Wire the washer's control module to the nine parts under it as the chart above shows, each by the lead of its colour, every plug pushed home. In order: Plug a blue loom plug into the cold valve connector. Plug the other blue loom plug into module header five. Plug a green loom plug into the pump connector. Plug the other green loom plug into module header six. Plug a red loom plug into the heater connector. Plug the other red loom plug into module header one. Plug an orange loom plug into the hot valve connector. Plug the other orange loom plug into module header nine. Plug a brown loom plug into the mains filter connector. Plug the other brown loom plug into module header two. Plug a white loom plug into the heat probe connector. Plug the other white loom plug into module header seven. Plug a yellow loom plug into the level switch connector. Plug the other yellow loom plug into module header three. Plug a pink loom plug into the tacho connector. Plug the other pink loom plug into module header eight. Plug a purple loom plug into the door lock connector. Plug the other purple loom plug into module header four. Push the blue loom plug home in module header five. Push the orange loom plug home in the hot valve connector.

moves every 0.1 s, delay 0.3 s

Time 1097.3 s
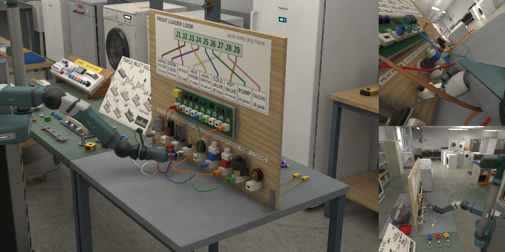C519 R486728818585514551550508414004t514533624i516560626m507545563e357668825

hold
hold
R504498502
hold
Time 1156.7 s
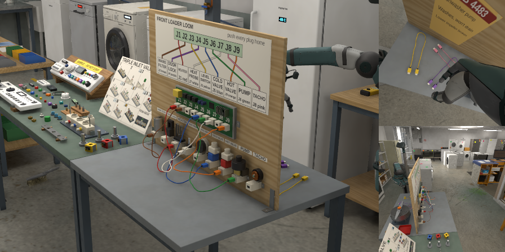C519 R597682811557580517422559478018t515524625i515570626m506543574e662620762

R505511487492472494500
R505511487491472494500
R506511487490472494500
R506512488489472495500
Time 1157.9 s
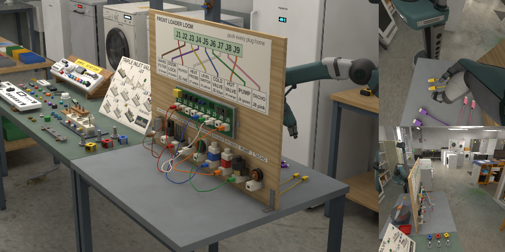C519 R603698795529586543524537410018t515524625i515570626m506543574e655625757

R506521491482477498500
R506530492484480498500
R504533495490488499500
R501531498
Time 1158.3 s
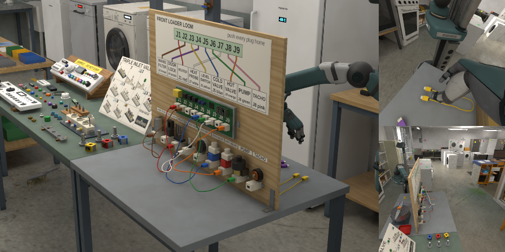C519 R605702791520593531554516418018t515524625i515570626m506543574e653628757

R500519500
R500506500500500500500
R501500500
hold
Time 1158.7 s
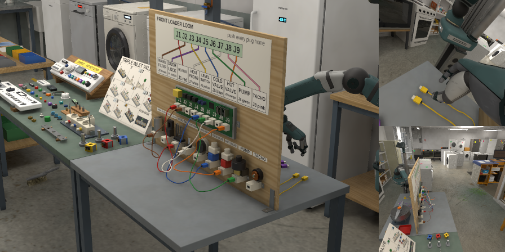C519 R607717787515597517573500431018t515524625i515570626m506543574e650634758

R501502500
R505511499500501500500
R511522498
R514531498501502499500
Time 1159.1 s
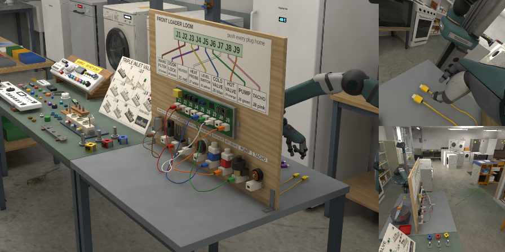C519 R607719787515597517573500431018t515524625i515570626m506543574e649635758

R515535498501503499500
R513536499
R509533501500501500500
R505525502500501500500
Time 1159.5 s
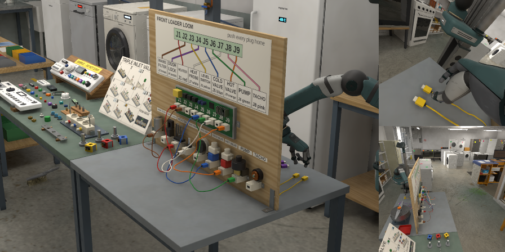C519 R611729786517597517571500430018t515524625i515570626m506543574e649636759

R503515501
R501506500
hold
R500500500
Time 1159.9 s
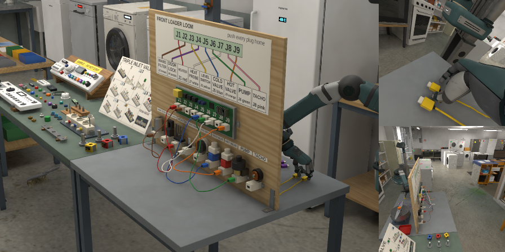C519 R615741787518597517570500428018t515524625i515570626m506543574e648641761

hold
Rt500506500i500494500
hold
Rt500506500i500494500
Rt500505500i500494500
Rt500505500i500494500
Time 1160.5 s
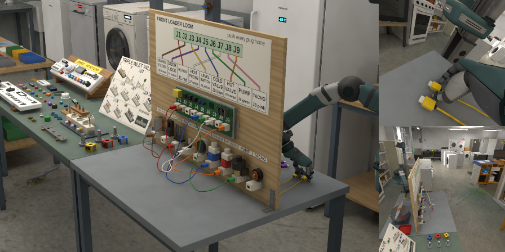C519 R615743787518597517570500428014t515526625i515567626m506543574e648642761

Rt500505500i500494500
Rt500503499i500496499
Rt500506497i501493497m500500498
Rt501510496i502489496m500500497
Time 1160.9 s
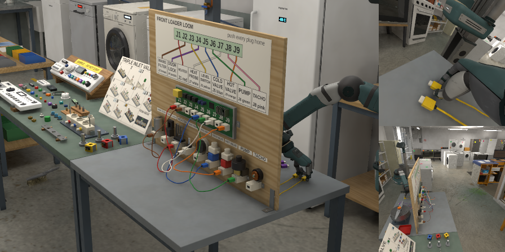C519 R615743787518597517570500428006t515531625i515562626m506543574e648642761

Rt501511496
Rt501511497m500500497
Rm500500497
Rm500500497
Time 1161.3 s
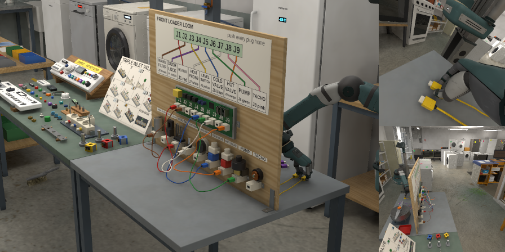C519 R615743787518597517570500428005t515532624i516560625m506543572e648642761

Rm500500497
hold
R500498500t502512497i502488496m500500497
R500493500t501515496i502485495m500500497
R500485500t502515495m500500497
R500471500501501500500t502516495m500500497
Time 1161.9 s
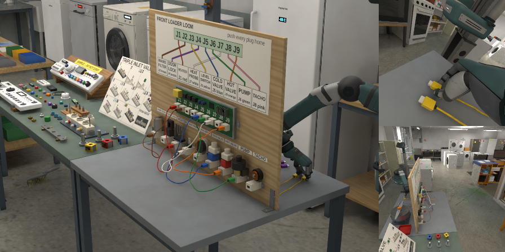C519 R615743787518597517570500428005t515532624i516560625m506544568e648642761

R500459499504503501500m500501498
R497451498510509502500
R494450496515515503500
R493455495518519505500
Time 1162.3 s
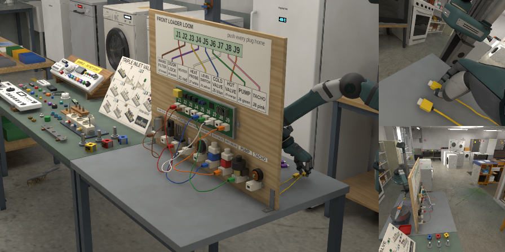C519 R615738787518597517570500428004t515532624i516560626m507544565e649638761

R492461496518521506500i503484494
R492465497517523506500
R492466497516524507500
R492466497515524508500
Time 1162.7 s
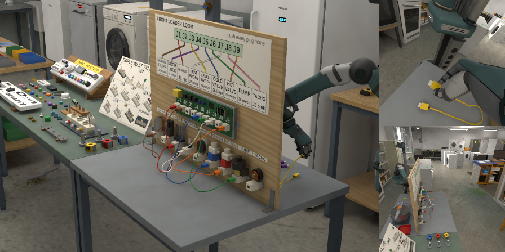C519 R613717786518594531557516419005t515533624i515560626m507545563e656622755

R492466497513524509500
R492466498512525509500
R492466498511526510500
R492466498510526510500
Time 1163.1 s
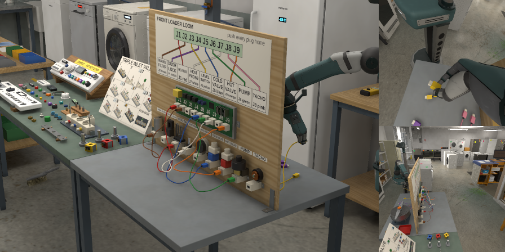C519 R609700785523584548519545413005t515533624i516560626m507545563e663612749

R492466499508526511500
R493467500507527511500
R494469500506527511500
R496470501504527512500
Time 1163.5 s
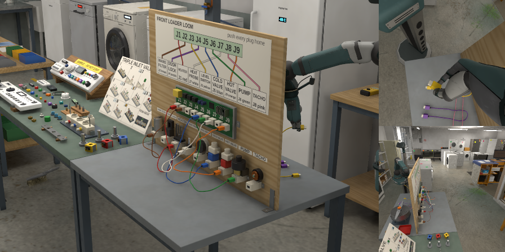C519 R606685784531580552479559422005t515533624i516560626m507545563e670605745

R498471502503527512500
R499472504502526513500
R500473505501526513500
R502474505500527513500
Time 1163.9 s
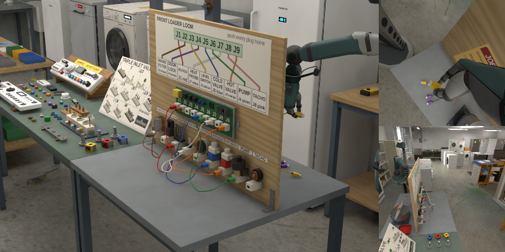C519 R603671784538581545441559444005t515533624i516560626m507545563e678599742

R502475505500526514500
R502475505499526514500
R503474505498526515500
R503474505497525515500
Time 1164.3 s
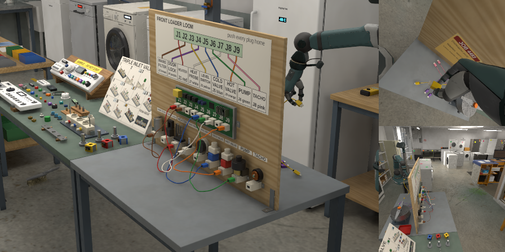C519 R603659785538587532415546475005t515533624i516560626m507545563e686594740

R504474505496525515500
R504475506496524516500
R504475506495524517500
R504475505494523517500
